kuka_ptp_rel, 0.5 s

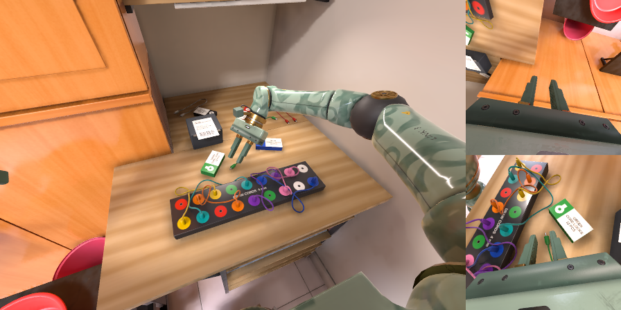R joints 93 36 -99 63 -75 95 -130, 550 -173 50, -33 60 -73, 88 48 0, 26. L joints 109 68 -71 135 122 -116 104, 452 274 266, 50 0 -87, 0 100 0, 26. Torso joints 251. Base. Head -20 47. Camera 179 -27 485, 64 -24 -73, -34 -94 0

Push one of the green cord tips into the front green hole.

R: PTP_REL {A1 -1.45, A2 -0.68, A3 0.04, A4 -1.49, A5 0.17, A6 -0.51, A7 -1.15}
